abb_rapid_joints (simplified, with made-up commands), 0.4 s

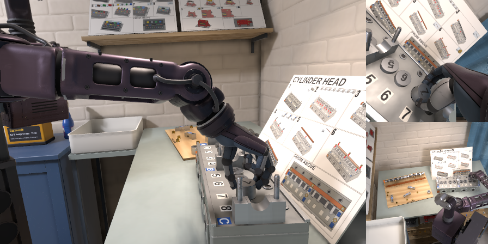R joints 90 132 -99 101 75 -46 19, 162 -633 96, -2 -2 -100, 71 -71 0, 28, tips 13 18 104, 20 59 105, 5 59 105, -9 36 47, -18 35 42. Torso joints 632. Base. Camera -203 -811 294, 74 64 -21, 65 -76 -5
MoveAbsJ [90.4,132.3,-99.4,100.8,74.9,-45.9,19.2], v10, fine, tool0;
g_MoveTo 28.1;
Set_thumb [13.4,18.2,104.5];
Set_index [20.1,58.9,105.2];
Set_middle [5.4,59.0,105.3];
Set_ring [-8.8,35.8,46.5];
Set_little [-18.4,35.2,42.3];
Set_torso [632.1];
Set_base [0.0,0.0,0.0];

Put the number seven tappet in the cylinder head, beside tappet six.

MoveAbsJ [91.0,132.2,-101.6,100.6,73.7,-44.2,19.9], v30, fine, tool0;
g_MoveTo 13.3;
Set_thumb [13.8,34.0,100.3];
Set_index [19.0,51.1,103.4];
Set_middle [5.2,51.4,102.6];
Set_ring [-8.5,35.5,46.7];
Set_little [-18.1,35.2,42.3];
